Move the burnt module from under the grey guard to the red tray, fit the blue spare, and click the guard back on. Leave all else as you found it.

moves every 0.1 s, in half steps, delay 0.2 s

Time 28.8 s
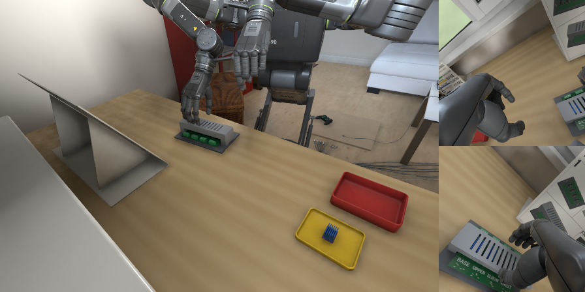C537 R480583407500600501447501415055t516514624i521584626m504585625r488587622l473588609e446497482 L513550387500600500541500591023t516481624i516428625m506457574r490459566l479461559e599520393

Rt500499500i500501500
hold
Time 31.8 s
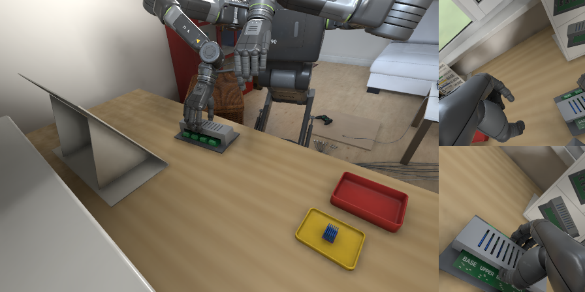C537 R480592407500600501447501415046t515517624i521577625m504578625r487578622l473577610e447502478 L514549388500600500541500591024t515481624i515427625m506457575r490460566l478461560e599519393

R500458500t504542485i500476494m501487497r501493499
R497446503t503539487i500478495m501488497
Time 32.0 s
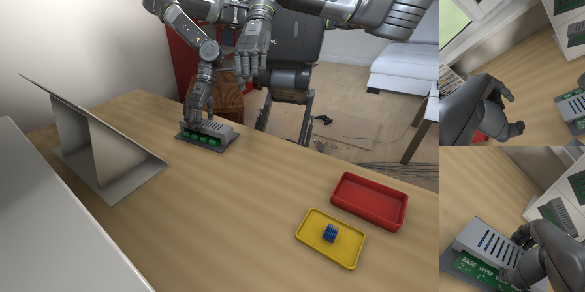C537 R481590407500600501447501415045t515517625i520577625m503578625r487578621l473575610e447501478 L514549387500600500541500591024t515481624i515427625m506457575r490460566l478461560e599519393

R487440523t501537488
R471442546t501536489i500479496m501489498
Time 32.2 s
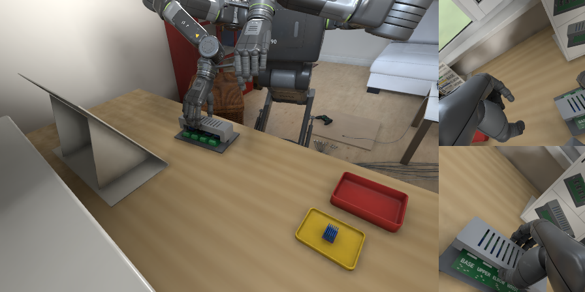C537 R480587407500600500447500415045t517517624i520578625m504578625r487577621l473575610e447499479 L514549388500600500541500591024t515481624i515427625m506457575r490460566l478461560e599519393

R454462570t500535489r500494499e460498593
R441484587
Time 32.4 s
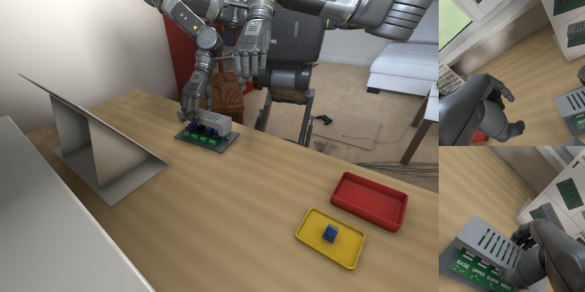C537 R479581408500600500447500415046t517517625i520578625m504578625r487577621l473574610e446496483 L514549387500600500541500591024t515481624i515427625m506457575r490460566l478461560e599519393

R434498596t500534490
R436498596t500535489r501494499
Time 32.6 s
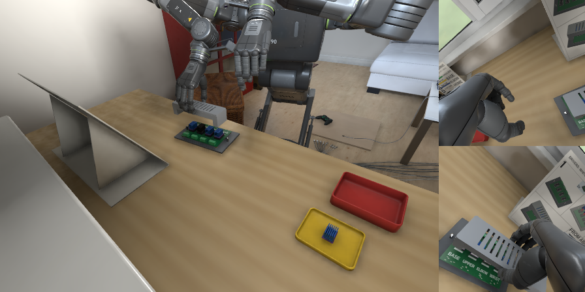C537 R474576415500600500446500416046t517517624i520578625m504578625r487577621l473574610e442495493 L514549388500600500541500591024t515481624i515427625m506457575r490460566l478461560e599519393

R439496593t500536489i500478495
R445496586
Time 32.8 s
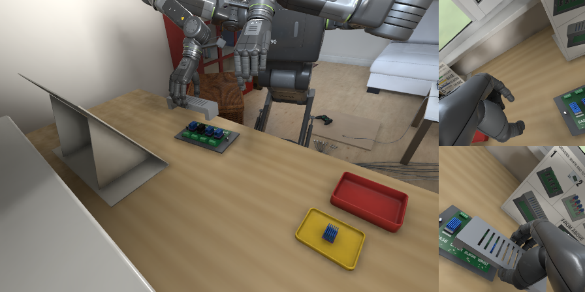C537 R469576422500600500446500416046t516517624i520578625m504578625r487577621l473574610e438498506 L514549388500600500541500591024t515481624i515427625m506457575r490460566l478461560e599519393

R459498567
R473498544t500537488
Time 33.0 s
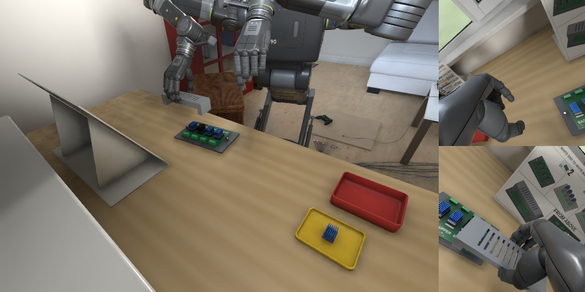C537 R461576434500600500446500416046t516517624i521578625m504578625r488577621l473574610e435503521 L513549388500600500541500591024t515481624i515427625m506457575r490460566l478461560e599519393

R486498521
hold
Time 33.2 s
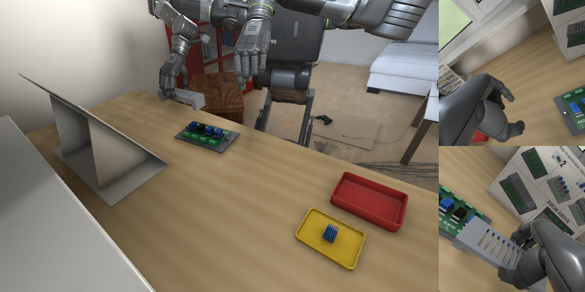C537 R456576442501600500447500415046t516517624i521577625m504578625r488577621l473574610e434510533 L513549388500600500541500591024t515481624i515427625m506457575r490460566l478461560e599519393

hold
hold
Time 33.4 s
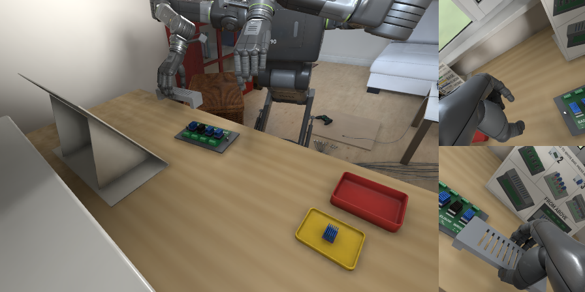C537 R454576445501600500447500415046t516517624i521577625m504578625r488577621l473575610e434513537 L514549388500600500541500591024t515481624i515427625m506457575r490460566l478461560e600520393

hold
L489508509500502500500
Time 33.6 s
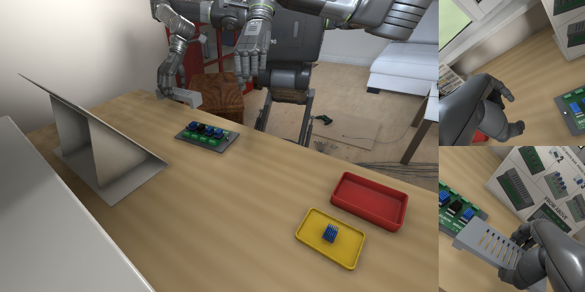C537 R454576445500600500447500415046t516517624i521577625m504578625r488577621l473575610e434513537 L514549388500600500541500591024t515481624i515427625m506457575r490460566l478461560e600520393

L474522518500504500500
L455544529500506500500
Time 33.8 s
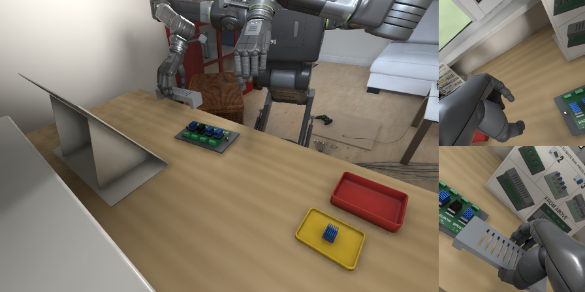C537 R454576445500600500447500415046t516517624i521577625m504578625r488577621l473575610e434513537 L514549388500600500541500591024t515481624i515427625m506457575r490460566l478461560e600520393

L438558537499508502500
L428568542499510502500
